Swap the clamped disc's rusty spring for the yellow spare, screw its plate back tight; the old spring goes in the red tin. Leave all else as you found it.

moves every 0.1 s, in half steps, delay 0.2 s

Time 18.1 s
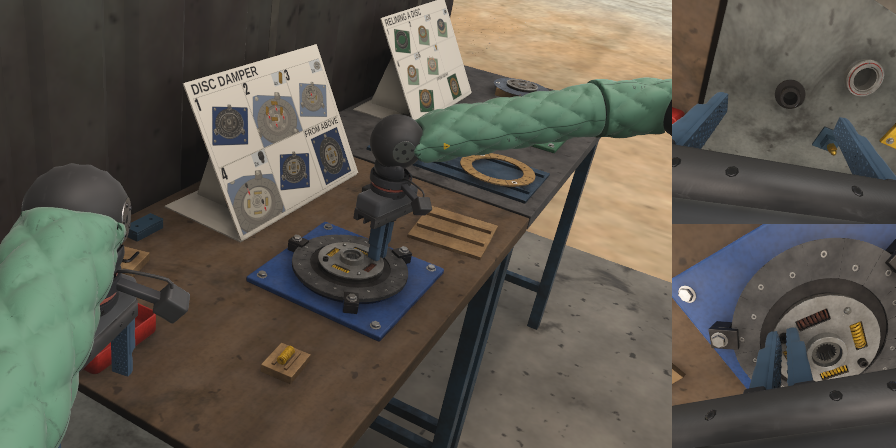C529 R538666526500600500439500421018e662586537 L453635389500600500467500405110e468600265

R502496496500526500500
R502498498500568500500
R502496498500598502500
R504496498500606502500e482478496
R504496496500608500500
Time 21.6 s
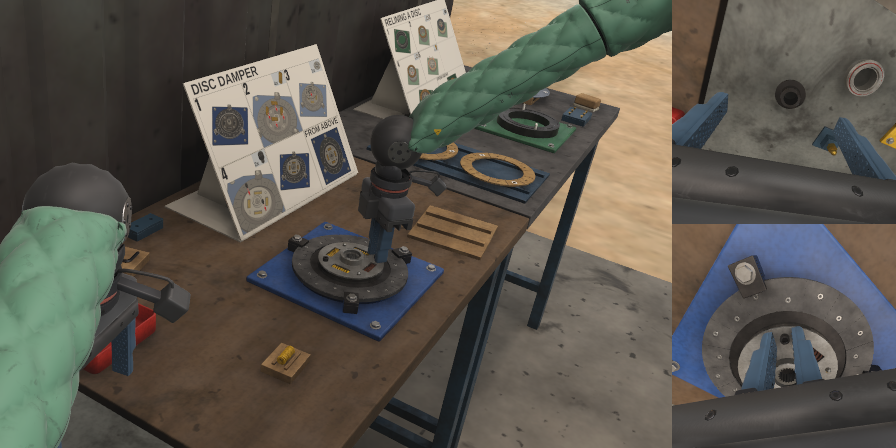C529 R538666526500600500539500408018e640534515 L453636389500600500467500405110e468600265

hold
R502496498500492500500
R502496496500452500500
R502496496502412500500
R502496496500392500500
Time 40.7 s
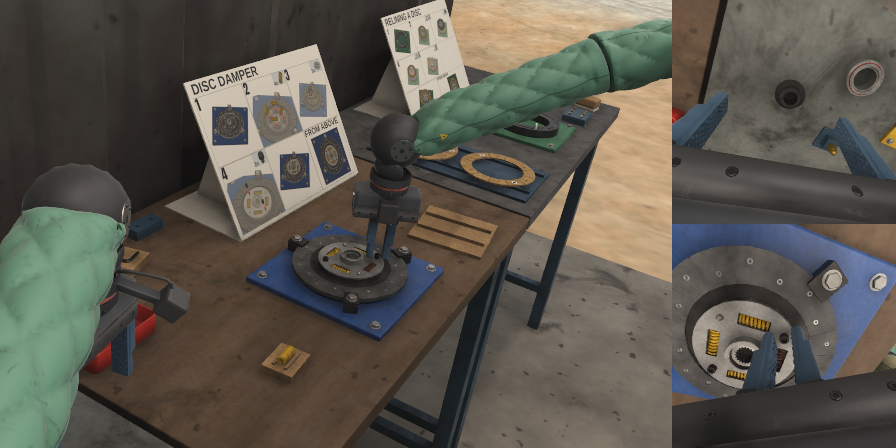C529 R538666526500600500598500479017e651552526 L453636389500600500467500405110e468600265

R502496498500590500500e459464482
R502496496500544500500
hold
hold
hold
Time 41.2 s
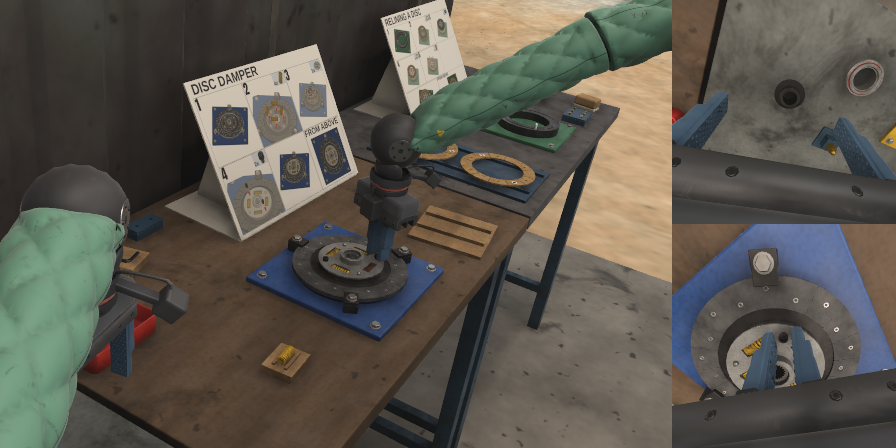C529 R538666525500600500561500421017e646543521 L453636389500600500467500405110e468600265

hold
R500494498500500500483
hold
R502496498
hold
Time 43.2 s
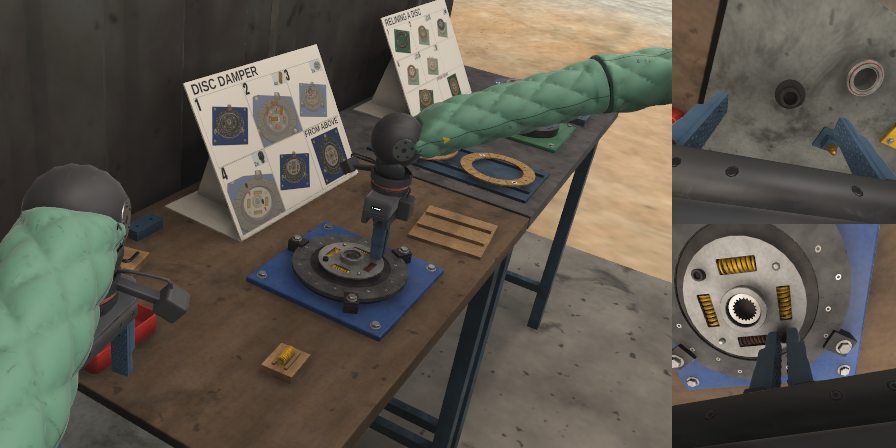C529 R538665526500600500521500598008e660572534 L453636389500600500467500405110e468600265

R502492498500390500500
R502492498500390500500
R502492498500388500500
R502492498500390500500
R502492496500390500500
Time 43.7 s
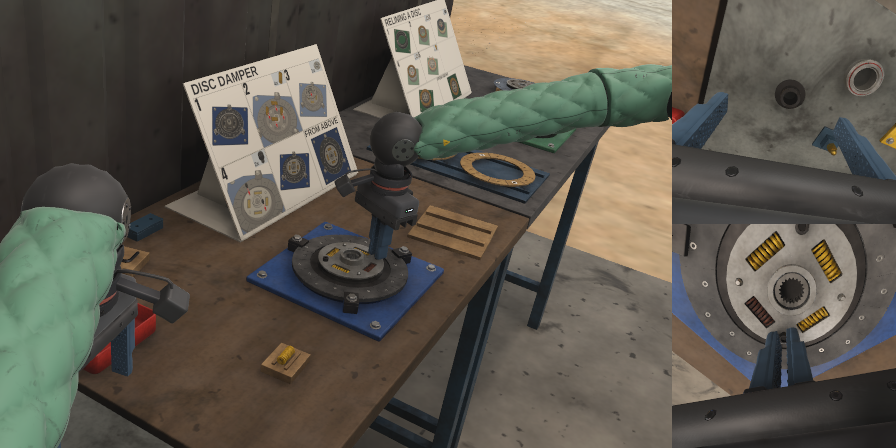C529 R538665526500600500427500568008e661580536 L453636389500600500467500405110e468600265

R502492496500388500500
R502492496500388500500
R502492498500388500500e487510505
R502496498500390500500e487510505
R502500498500396500500
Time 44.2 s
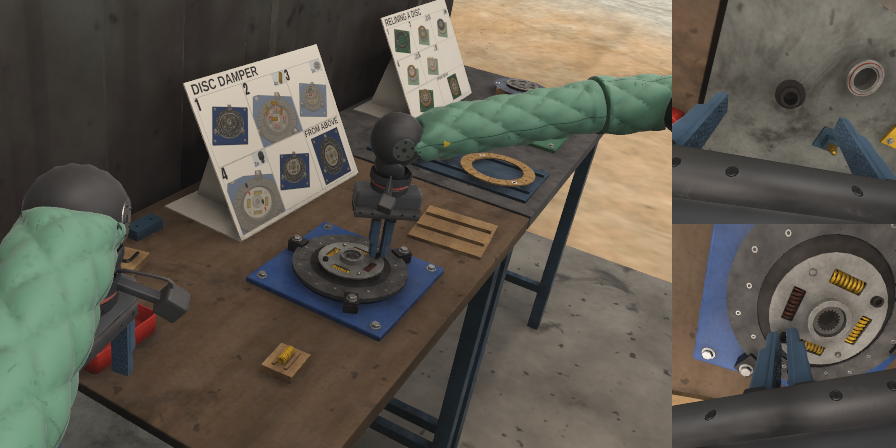C529 R538665525500600500404500473008e662585537 L453636389500600500467500405110e468600265

R502498498500434500500
hold
R502496496500496500500
hold
hold
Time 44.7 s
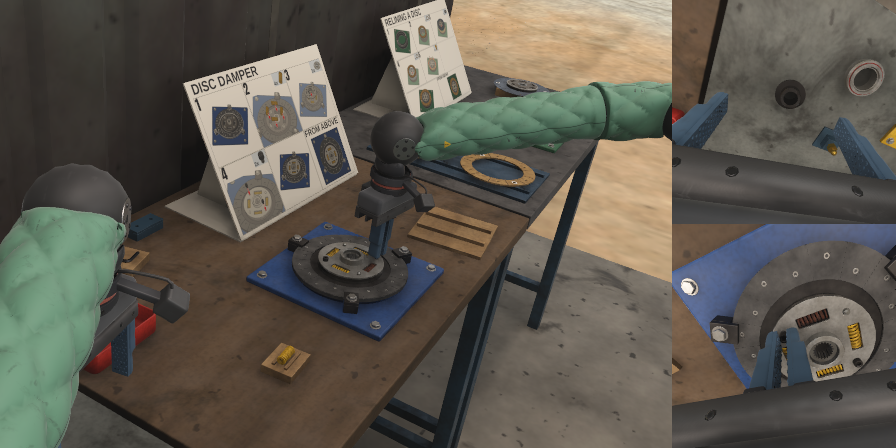C529 R538665526500600500436500423008e663587537 L453636389500600500467500405110e468600265

R502498498
R502500498500500500510
hold
hold
hold
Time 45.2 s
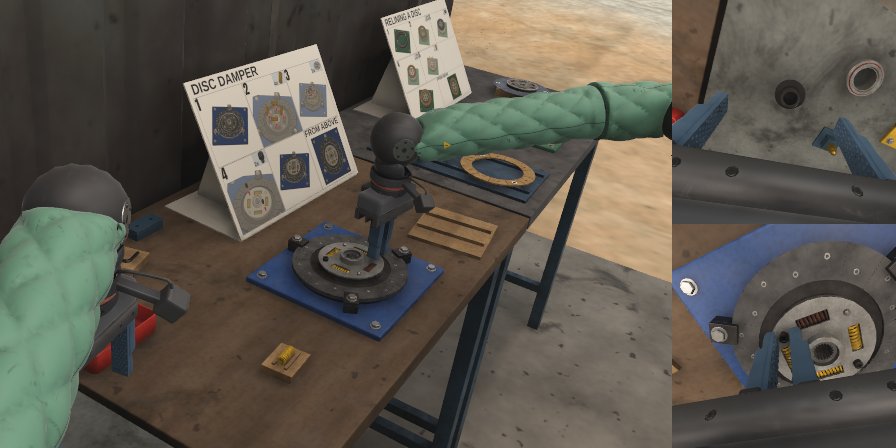C529 R538665526500600500436500423018e662587538 L453636389500600500467500405110e468600265

R504494496
R504486496
R502476498500506500500
R500478498500530500500
R496484496500560500500
R494488495500584500500
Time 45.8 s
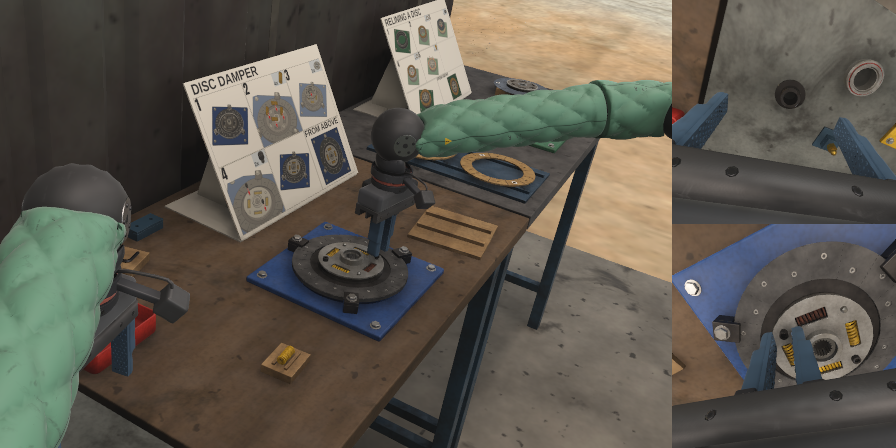C529 R538662525500600500430500429018e663586537 L453636389500600500467500405110e468600265

R492490495500598500500e470464495
R488492495500604500500e466462495
R486494495500604502500e463458492
R485492493502606502500e459450490
R483492492500604500500e455450490
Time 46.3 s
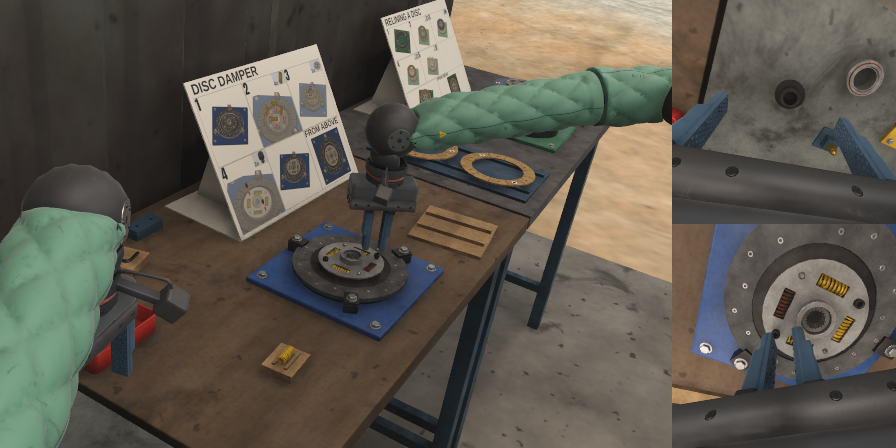C529 R535661525500600500400500509018e658578536 L453636389500600500467500405110e468600265

R481492492500604500500e451450489
R481496492500604500500
R479496492500606502500
R479496492500604502500
R477494492500604500500
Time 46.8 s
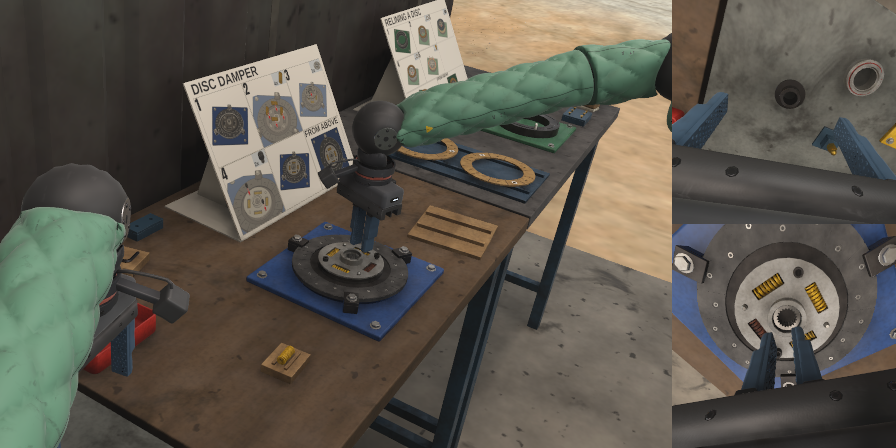C529 R529661523500600500452500588018e650565532 L453636389500600500467500405110e468600265

R477494492500606500500
R477496492502606500500
R479496492502606502500
R481496490500606502500e440458474
R483498492500606500500e442462474
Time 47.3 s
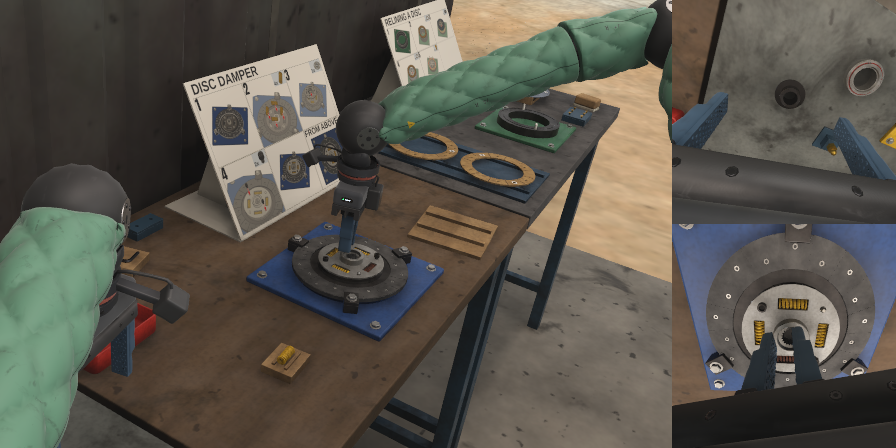C529 R522661522500600501544500590018e638551526 L453636389500600500467500405110e468600265

R484498495500608500500e439458470
R484496495500606500500
R487496493500604502500
R489498493500606502500
R492498495500604500500
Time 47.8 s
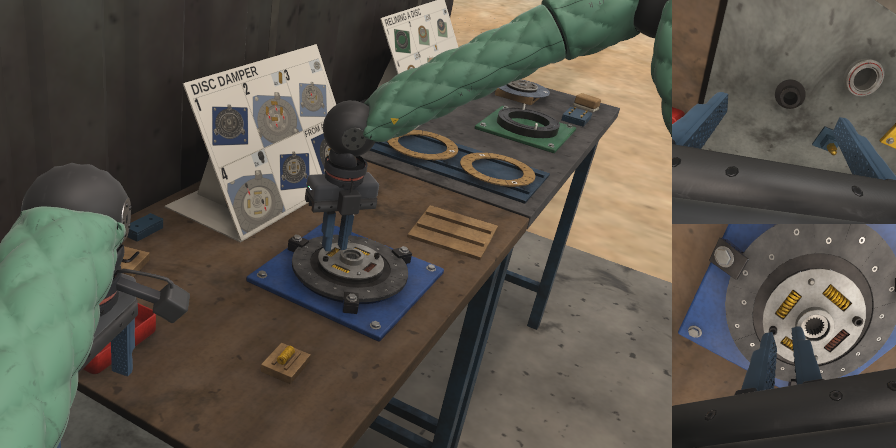C529 R518661521500600500597500523018e629541519 L453636389500600500467500405110e468600265

R492498495500602500500e433464460
R494500495500592500500e459494488
R498500498500574500500e486526517
R502500500500546500500e492530521
hold
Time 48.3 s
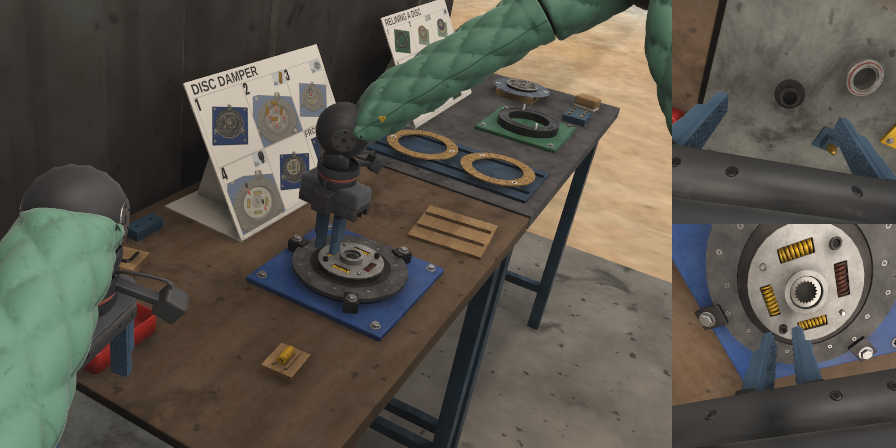C529 R516662520500600500574500433018e619531511 L453636389500600500467500405110e468600265

hold
hold
hold
hold
R502498500
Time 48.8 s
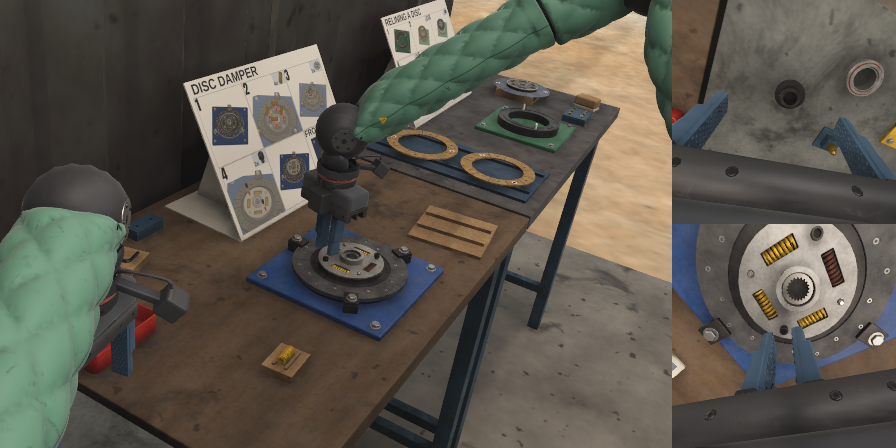C529 R515662520500600500569500428018e619532511 L453636389500600500467500405110e468600265

hold
hold
hold
R502504496e483520512
R502512496e486530521
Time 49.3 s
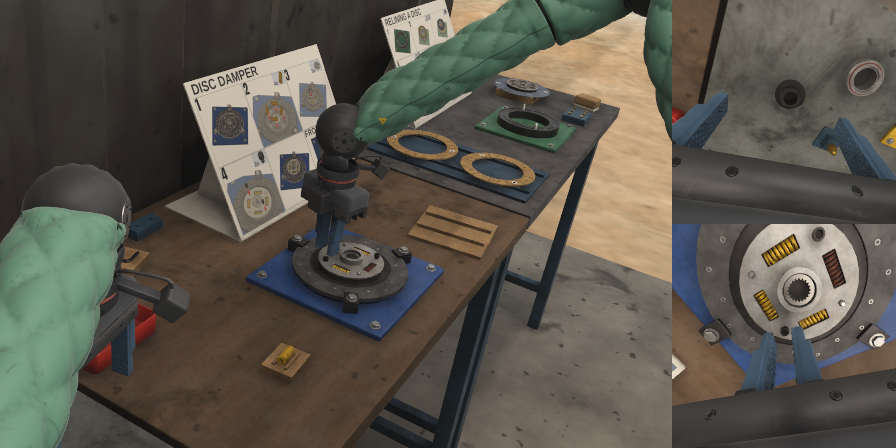C529 R516662520500600500569500428018e620532512 L453636389500600500467500405110e468600265

R502518498e486536525
R502514498e486534523
R502506496e485524515
hold
hold
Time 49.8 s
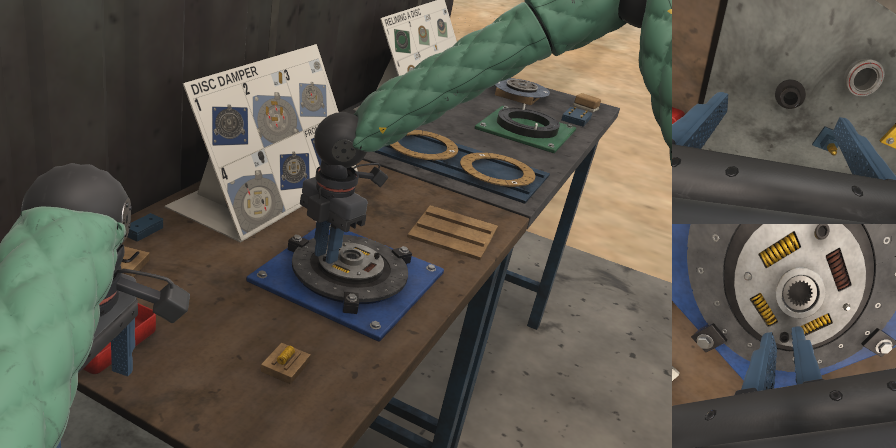C529 R516666520500600500569500428018e620537516 L453636389500600500467500405110e468600265

R500496498500500500482
hold
hold
R502496498
R502496498500492500500
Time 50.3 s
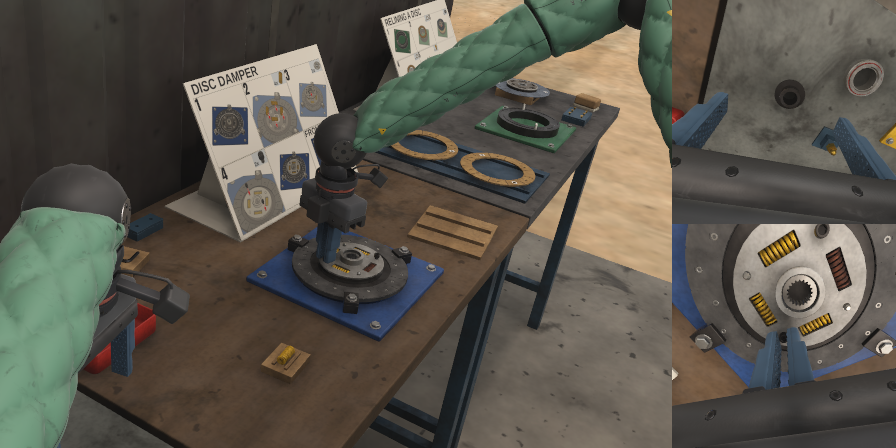C529 R515666520500600500569500428009e621538516 L453636389500600500467500405110e468600265

R502496498502454500500
R502496498502412500500
R502496498500392500500
R502496498500386500500e514564542
R502496498500386500500
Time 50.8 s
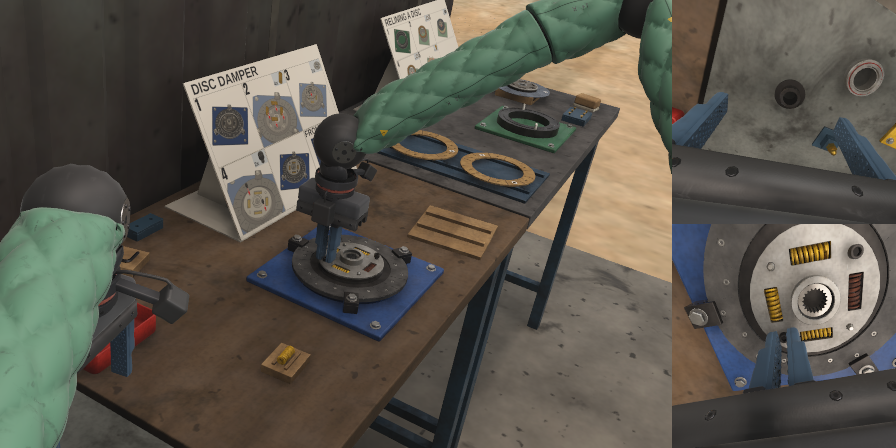C529 R516666520500600500596500473008e625545521 L453636389500600500467500405110e468600265

R502496498500388500500
R500496498500390500500
R500496498500388500500
R502496498500388500500e498546522
R502496498500388500500
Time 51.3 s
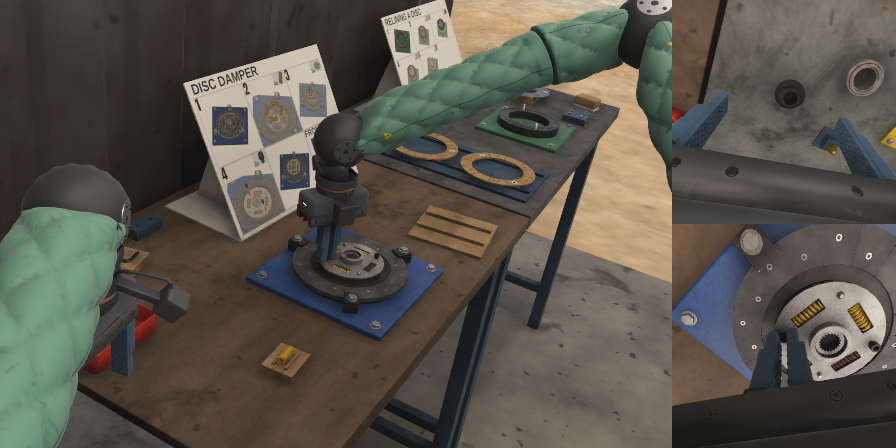C529 R516666520501600500571499570008e631557529 L453636389500600500467500405110e468600265

R502496498500386500500
R502496498500388500500
R502496498500388500500e493534513
R502496498500388500500
R502496498500386500500
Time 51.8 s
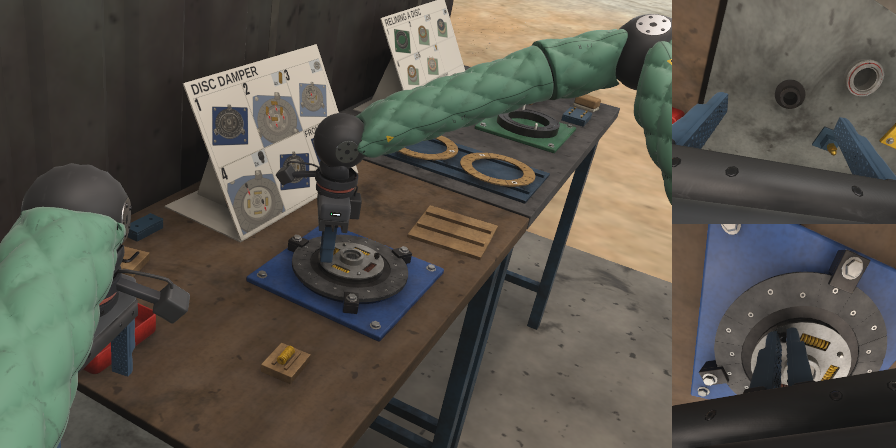C529 R516666520500600501476499597008e634566533 L453636389500600500467500405110e468600265

R502496498500388500500
R502496498500390500500e487522507
R502496498500388500500
R502496498500388500500
R502496498500386500500e484516504
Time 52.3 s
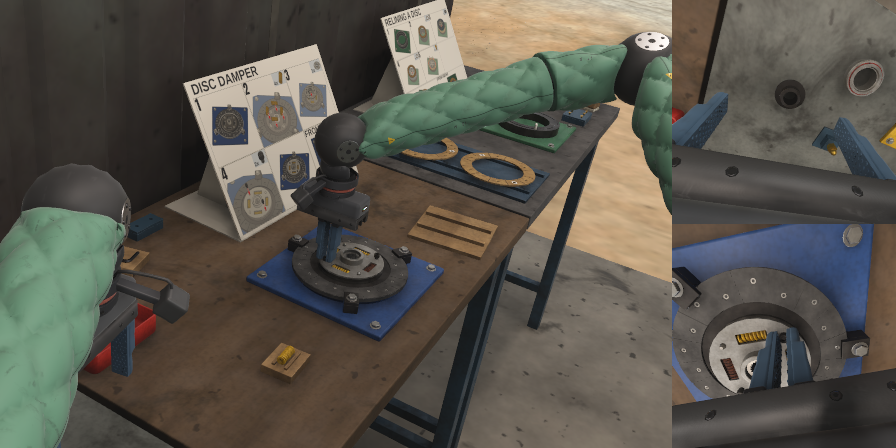C529 R516666520500600500404500528008e637573536 L453636389500600500467500405110e468600265

R502496498502386498500
R502496498502388498500e484514504
R502496498500388500500
R502496498500396500510
R502496498500432500509
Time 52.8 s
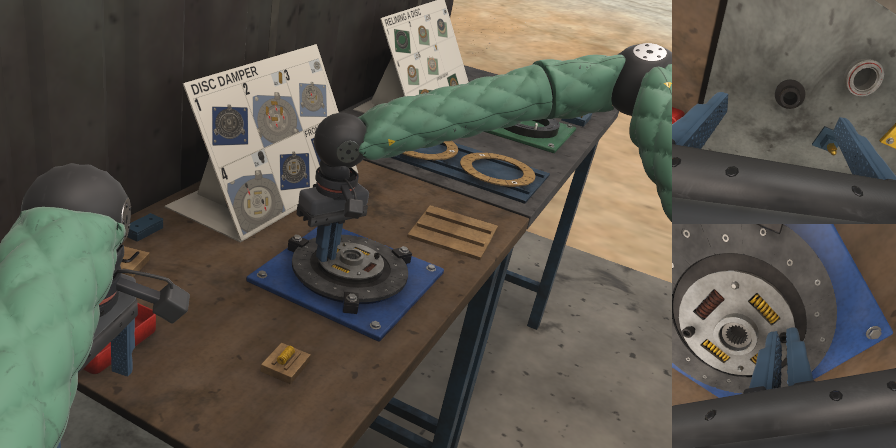C529 R516666520500600500421500439008e637577537 L453636389500600500467500405110e468600265

hold
R502496496500496500500
R500496496502508500500
R500496496502546500500e478494498
R502496496500586500500
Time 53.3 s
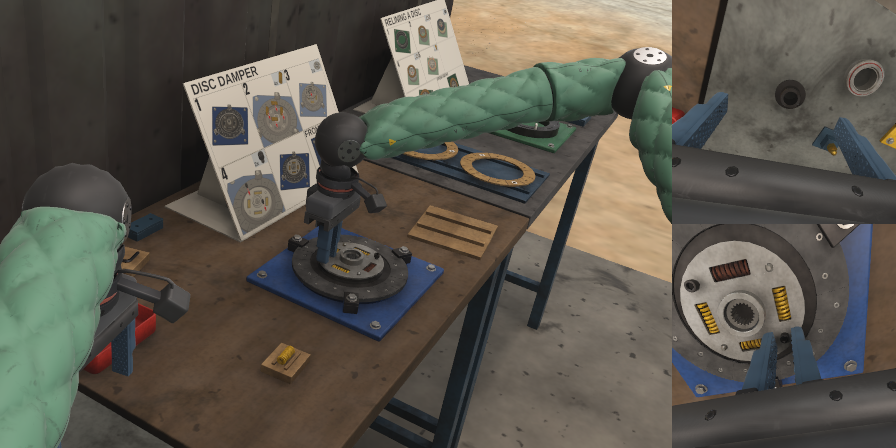C529 R516666520500600500451500413017e638578537 L453636389500600500467500405110e468600265

R502496498500606500500
R502496498500612500500e478482494
R502496498500612500500
R502496498500610502500
R500494498500612502500e479480492
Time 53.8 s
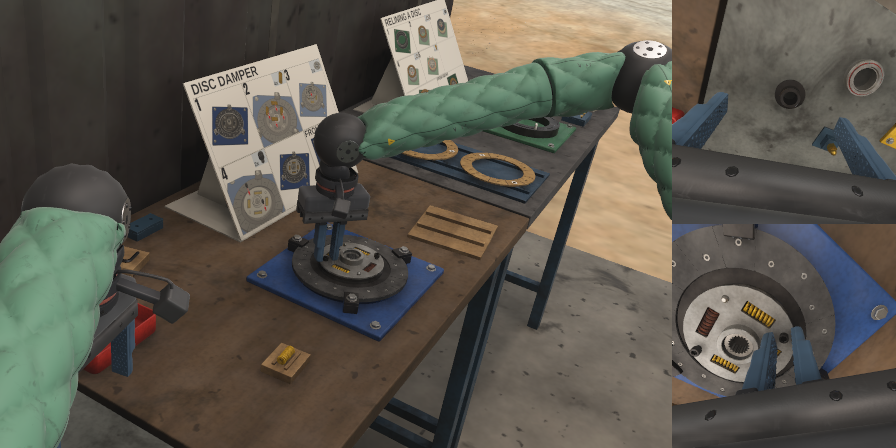C529 R516666520500600500401500488017e637575536 L453636389500600500467500405110e468600265

R502496496500610500500
R502496498500612500500
R502496498500610500500e475478492
R502498498500610500500
R502496498500610500500e473476489
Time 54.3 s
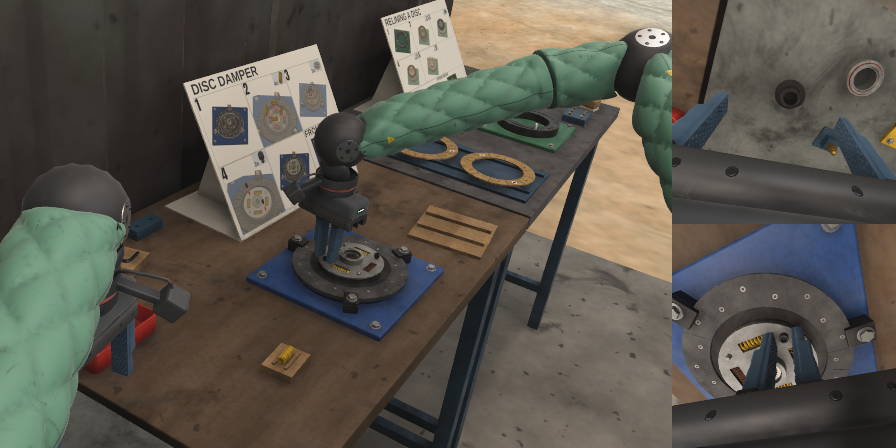C529 R516666520500600500439500579017e635569534 L453636389500600500467500405110e468600265

R502494496502612500500
R500496496502610500500e473474487
R500496498500610500500
R502496498500610502500
R502496498500610500500
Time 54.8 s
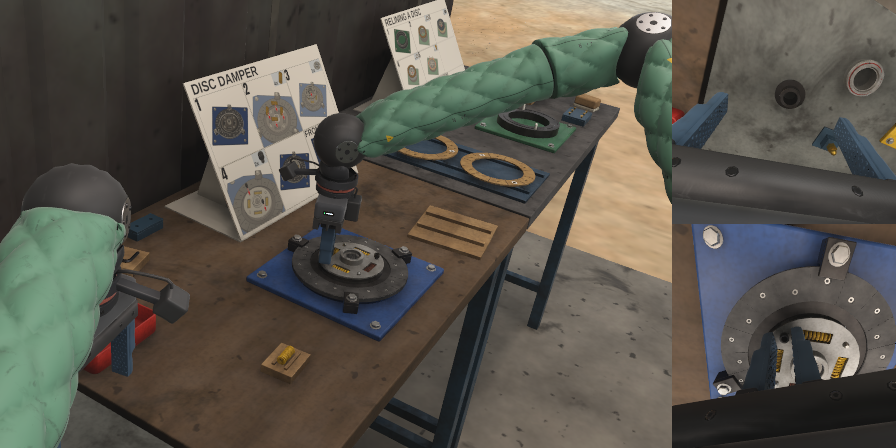C529 R515666520500600500536500593017e633562531 L453636389500600500467500405110e468600265

R502496496500612500500e465466483
R502496498502610500500
R502496498500610500500
R502496498500612500500
R502496498500612500500e456460472
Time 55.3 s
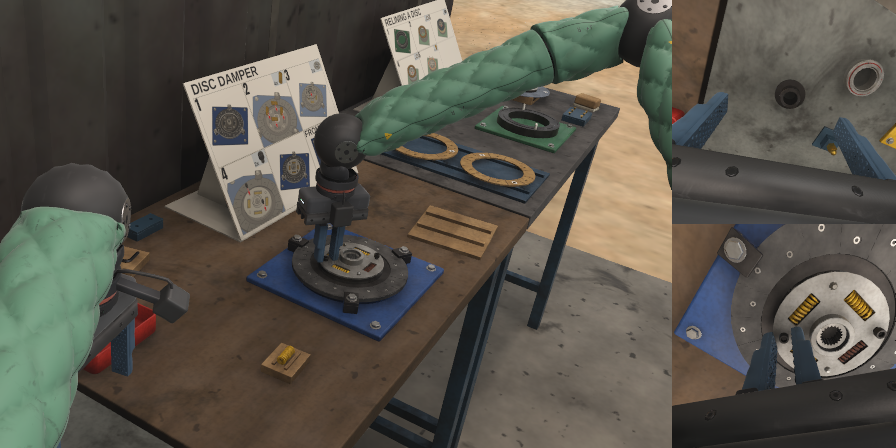C529 R516666520500600500598500519017e629552526 L453636389500600500467500405110e468600265

R502496496500610500500
R502496498500612500500e451458465
R500494498502612500500
R500496498500604500500e447462463
R500496496500566500500
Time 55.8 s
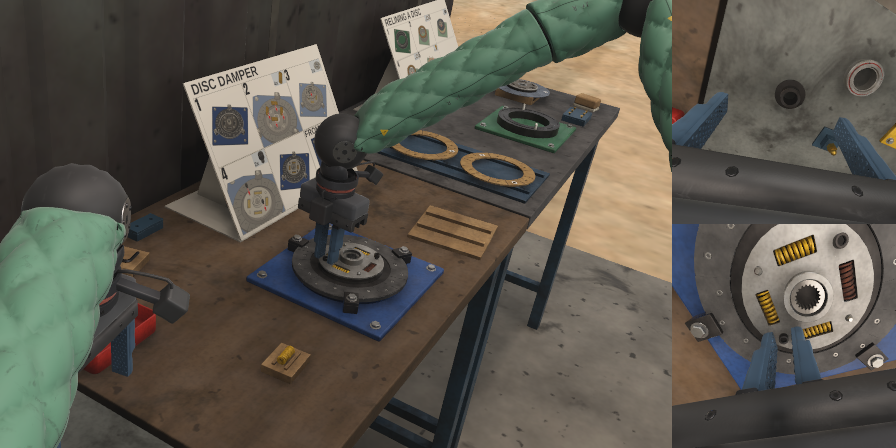C529 R516666520500600500566500425017e621538516 L453636389500600500467500405110e468600265

hold
hold
R504496500500500500500
R502496498500500500483
hold
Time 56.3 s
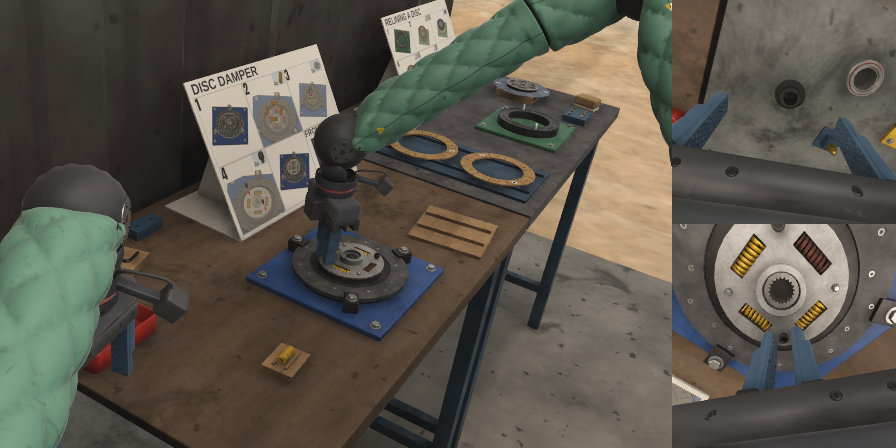C529 R516666520500600500542500409017e618534513 L453636389500600500467500405110e468600265

hold
hold
hold
hold
R502496498500492500500
R502496498500454500500
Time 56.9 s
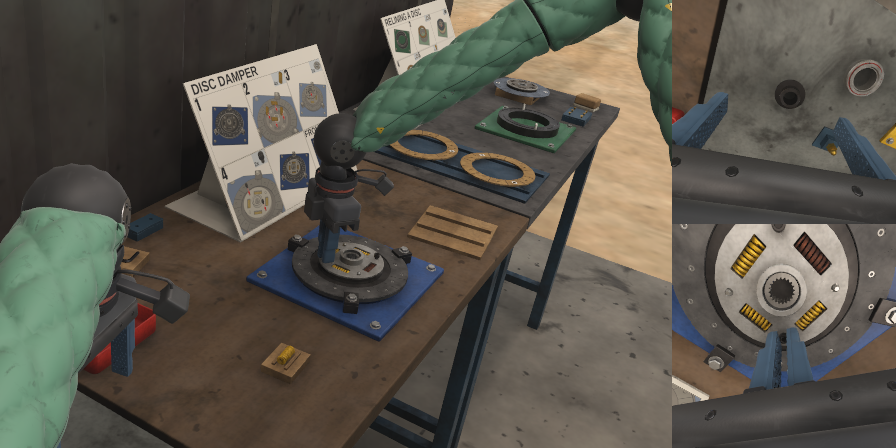C529 R515666520500600500542500409008e618534513 L453636389500600500467500405110e468600265

R502496498500412500500
R502496498500392500500e520564548
R502496498500388502500
R502496498500386502500
R502496498500386500500
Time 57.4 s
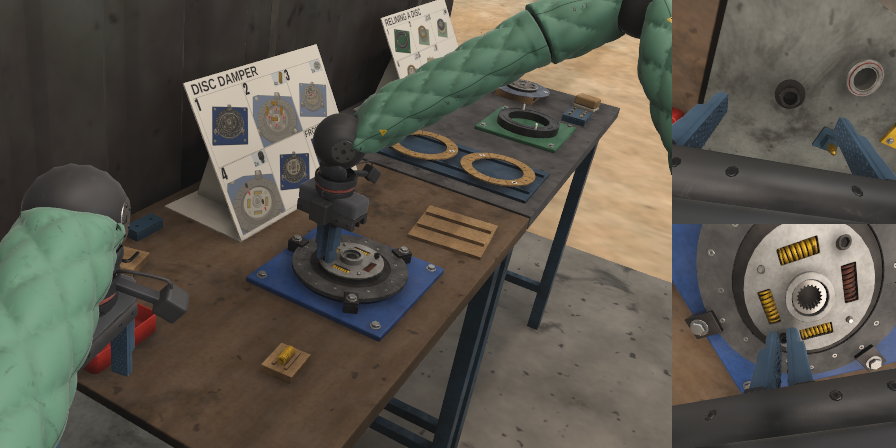C529 R516666520500600500592500462008e625545521 L453636389500600500467500405110e468600265

R502496498502388500500
R502496498500386500500e501552528
R502496498500386500500
R502496498500388500500
R502496498500386500500e494540518
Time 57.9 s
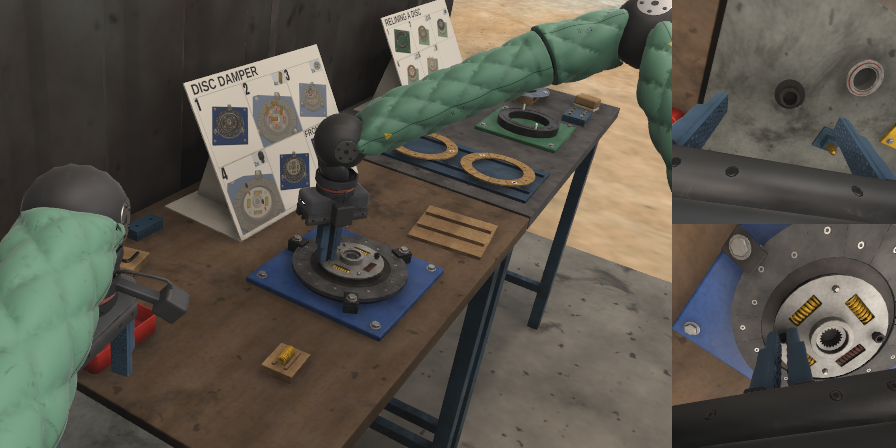C529 R516666520500600500585500552008e630555528 L453636389500600500467500405110e468600265

R502496498500386500500
R502496498500386500500
R502496498500388500500e491530511
R502496498500388500500
R502496498500388500500
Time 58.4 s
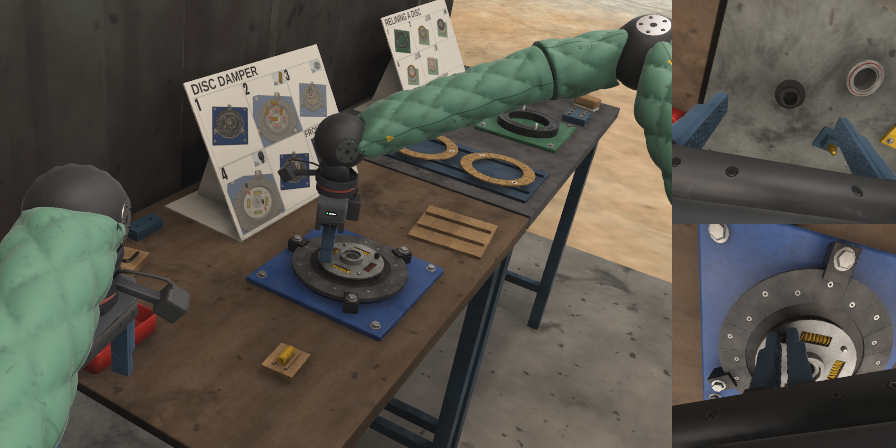C529 R516666520500600500488500599008e635566533 L453636389500600500467500405110e468600265

R502496498500388500500e487524509
R502496498500386500500
R502496498500386500500
R502496498502386500500e485516505
R502496498502386500500
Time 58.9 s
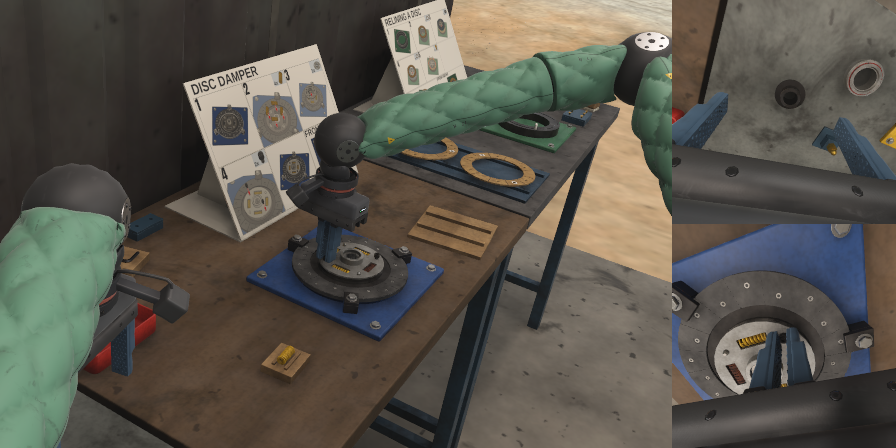C529 R516666520500600500408500540008e636573535 L453636389500600500467500405110e468600265

R502496498500386500500
R502496498500388498500e484514504
R502494498500386498500
R502494498500388500500
R502494498502394500510
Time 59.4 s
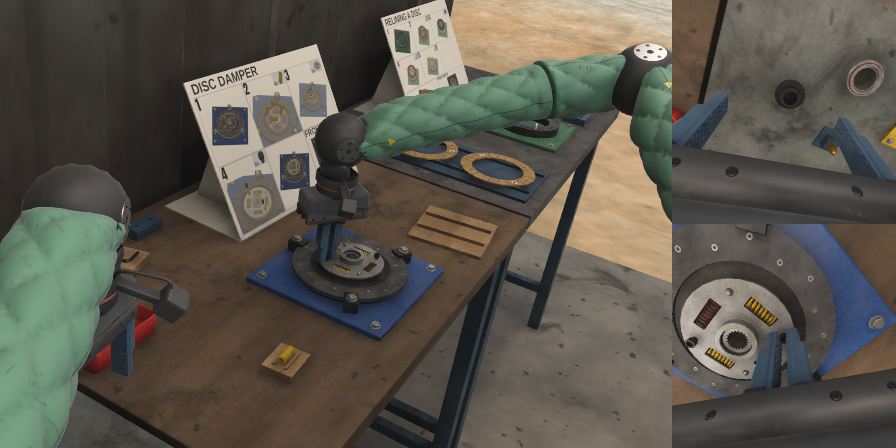C529 R515666520500600500414500449008e637577537 L453636389500600500467500405110e468600265

R502496498502434500509e484508502
hold
R502496496500496500500
R500496496500506500500 L500498498
R500496496500544500500
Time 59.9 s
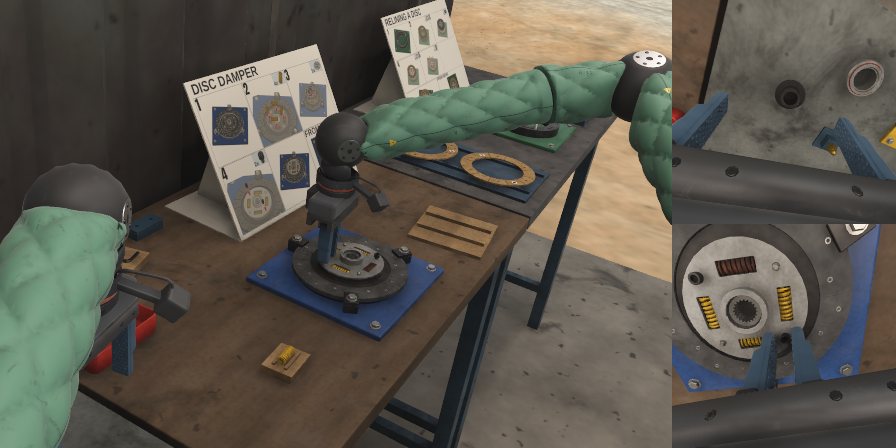C529 R516666520500600500459500409017e638580538 L453636389500600500467500405110e468600265

R502496498500584500500
R502496498500606500500
R502496498500608500500e478484494
R502496496500608500500
R502496498500608500500e478484494
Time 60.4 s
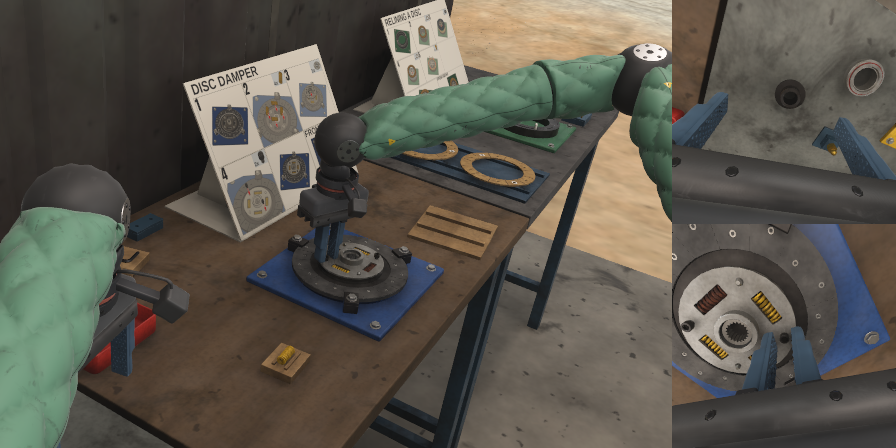C529 R516666520500600500409500459017e637576537 L453636389500600500467500405110e468600265

R500494498500606500500
R502496498500608500500e476482494
R502496496502606500500
R502496496502608500500
R502496498500608502500e477480492
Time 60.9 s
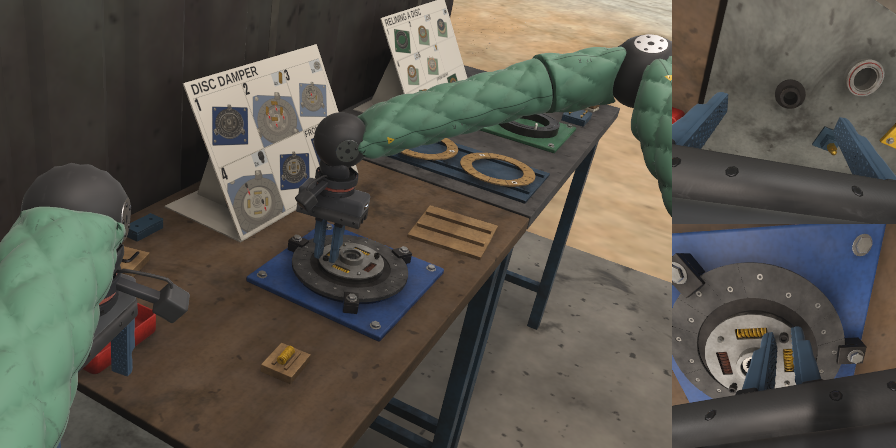C529 R516666520500600500416500554017e636572535 L453636389500600500467500405110e468600265

R500496498500608502500
R502496498500608500500e475480492
R502496498500608500500
R502498498500606500500
R502496498502608500500
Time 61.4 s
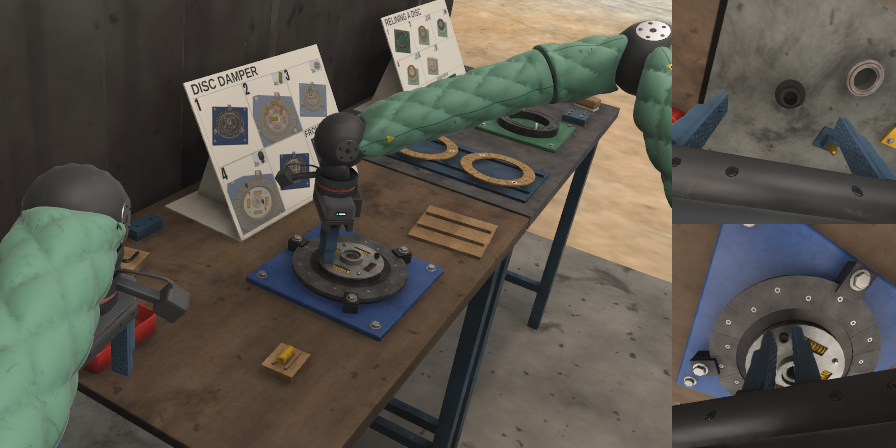C529 R516666520500600500500500600017e634566533 L453636389500600500467500405110e468600265

R500494496502610500500e469472485
R502494496500608500500
R502498498500608500500
R502496498500610500500
R502496498500608500500
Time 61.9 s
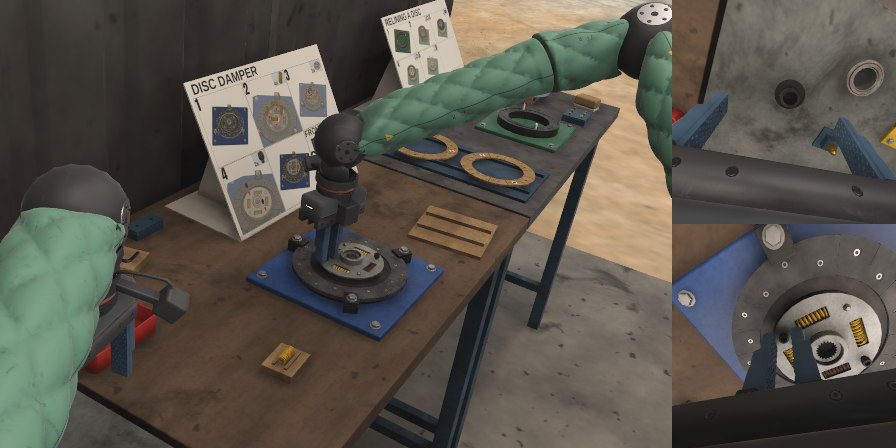C529 R516666520500600500578500562017e632560530 L453636389500600500467500405110e468600265

R502496498500606500500e462466478
R500494498502606500500
R502496498502608500500
R502496496500608500500e455460470
R502496496500602500500
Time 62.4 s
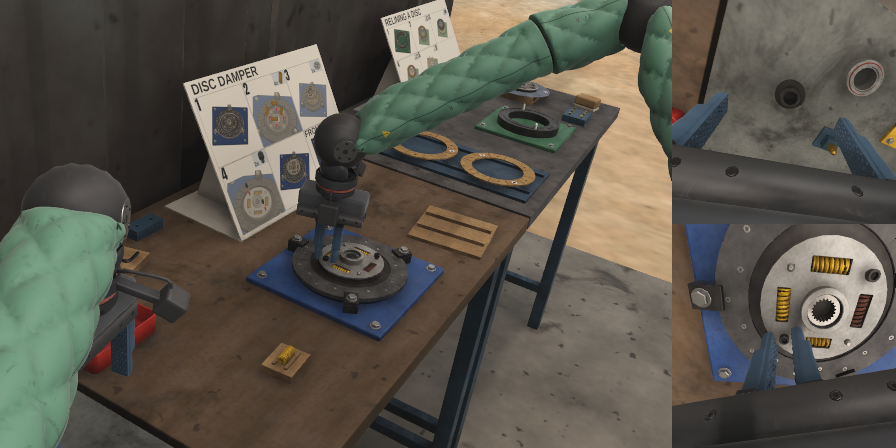C529 R516666520500600500591500459017e625545522 L453636389500600500467500405110e468600265

R502496498500562500500
R502496498500522500500
hold
hold
R500496498500500500483
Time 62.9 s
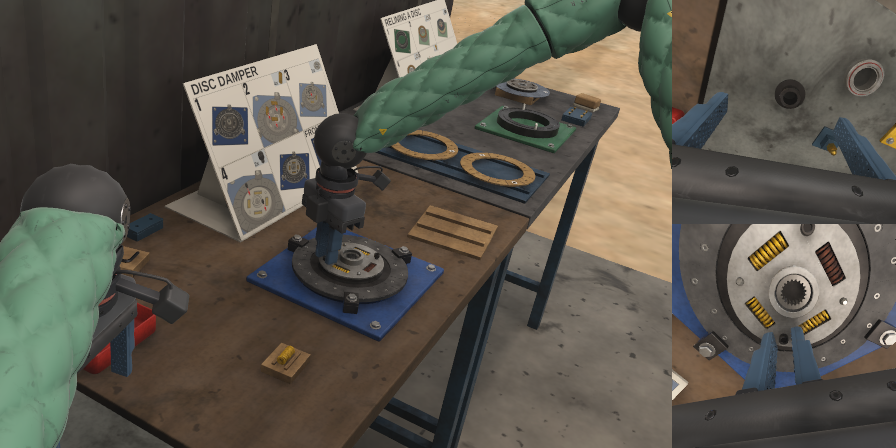C529 R516666520500600500561500421017e621539517 L453636389500600500467500405110e468600265

hold
hold
hold
R502496496502492500500
R500496496502454500500
